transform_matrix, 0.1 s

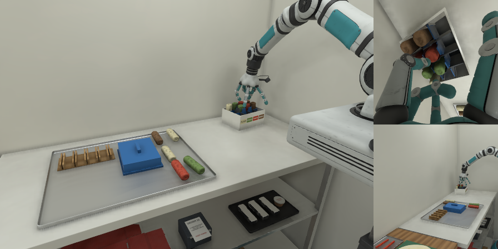R 763 -125 1012, 19 0 -98, -24 97 -5, 103, tips 0 -31 146, 111 -36 130, 69 95 129, -18 25 146, 20 6 93. Base. Camera -224 679 1375, 84 -38 -39, -41 -91 0
matrix: -0.952 -0.239 0.192 0.763 -0.244 0.970 -0.002 -0.125 -0.185 -0.049 -0.981 1.012; gripper: 0.103; thumb: 0.000 -0.031 0.146; index: 0.111 -0.036 0.130; middle: 0.069 0.095 0.129; ring: -0.018 0.025 0.146; little: 0.020 0.006 0.093
base: 0.000 0.000 0.000

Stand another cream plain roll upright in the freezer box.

matrix: -0.990 -0.028 0.137 0.760 -0.031 0.999 -0.016 -0.092 -0.136 -0.020 -0.990 1.012; index: 0.111 -0.037 0.129; ring: -0.018 0.026 0.146
